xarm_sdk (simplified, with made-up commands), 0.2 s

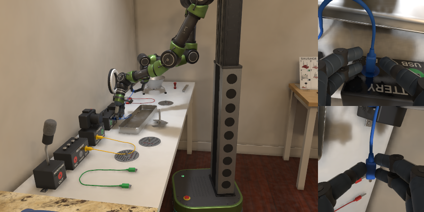R 495 -151 165, 61 -14 -78, 79 16 59, 8, tips 0 -13 145, 12 13 146, -12 11 147. L 581 77 58, 13 -10 -99, 24 97 -7, 22, tips 0 20 144, 12 -19 146, -12 -19 146. Base. Camera 338 1678 653, -1 -95 -32, -100 2 -3
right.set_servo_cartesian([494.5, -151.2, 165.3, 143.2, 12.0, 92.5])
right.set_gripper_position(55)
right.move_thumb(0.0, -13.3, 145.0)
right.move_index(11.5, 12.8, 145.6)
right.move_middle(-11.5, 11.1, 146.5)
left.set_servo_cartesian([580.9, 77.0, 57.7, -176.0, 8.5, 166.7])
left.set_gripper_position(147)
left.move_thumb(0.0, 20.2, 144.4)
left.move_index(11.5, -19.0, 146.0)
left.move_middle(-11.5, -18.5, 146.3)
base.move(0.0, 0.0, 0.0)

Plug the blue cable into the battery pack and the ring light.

right.set_servo_cartesian([495.1, -126.0, 151.6, 147.6, 15.2, 107.5])
right.set_gripper_position(0)
right.move_thumb(0.0, 0.3, 139.6)
right.move_index(11.5, 0.8, 140.6)
right.move_middle(-11.5, -1.9, 141.3)
left.set_servo_cartesian([558.4, 92.8, 83.4, -173.5, 11.4, 173.4])
left.set_gripper_position(205)
left.move_thumb(0.0, 24.6, 144.8)
left.move_index(11.5, -23.4, 146.0)
left.move_middle(-11.5, -22.9, 146.3)
base.move(0.3, 0.0, 0.0)
